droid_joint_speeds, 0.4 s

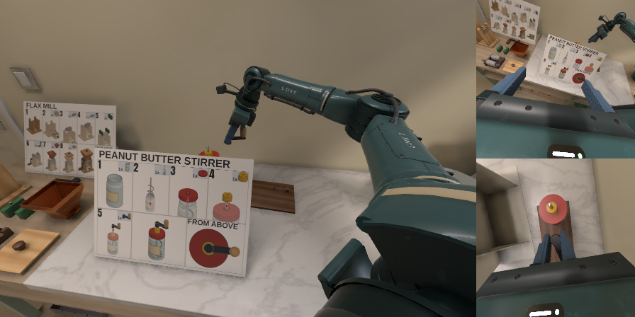R joints 94 60 -88 72 -76 76 -35, 578 -379 219, 28 30 -91, 72 -69 -1, 19. L joints 68 76 -5 138 -69 81 30, 314 206 458, 65 -55 -52, -64 -77 2, 110. Torso joints 441. Base. Head -37 35. Camera 100 -53 537, 65 -50 -57, -61 -79 0

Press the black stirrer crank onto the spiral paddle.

[-0.01, -0.17, 0.01, -0.16, 0.01, 0.01, -0.07, 1.00, -0.01, 0.00, 0.00, 0.00, 0.00, 0.00, 0.00, 0.00, 0.000, 0.000, 0.000, 0.000, 0.00, 0.00]
